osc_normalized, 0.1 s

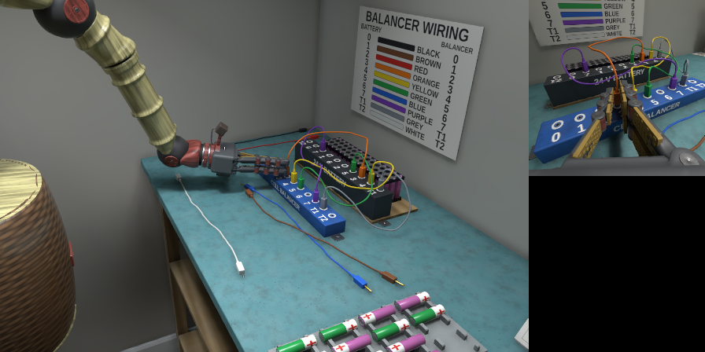R 730 59 70, 91 -37 -17, -38 -92 -2, 11. Base. Camera 239 -877 576, 38 81 -45, 90 -43 0

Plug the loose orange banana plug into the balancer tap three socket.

[-0.001, 0.002, -0.013, 0.000, 0.000, 0.000, 1.00, 0.000, 0.000, 0.000]
